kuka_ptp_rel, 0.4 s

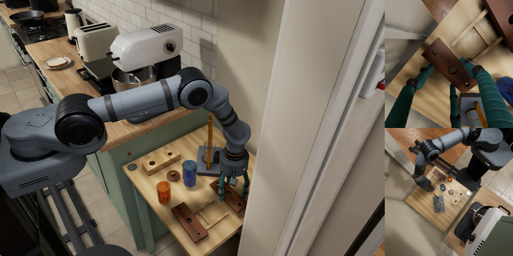R joints 42 -33 76 74 -10 33 -114, 608 -177 52, 1 -2 -100, -99 -14 -1, 81. Torso joints 881. Base. Camera 184 -699 890, 35 70 -62, 89 -46 -1

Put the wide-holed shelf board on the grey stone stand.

PTP_REL {A1 -2.83, A2 1.05, A3 -11.77, A4 2.80, A5 -3.65, A6 11.48, A7 6.45}
GRIP(73.3)
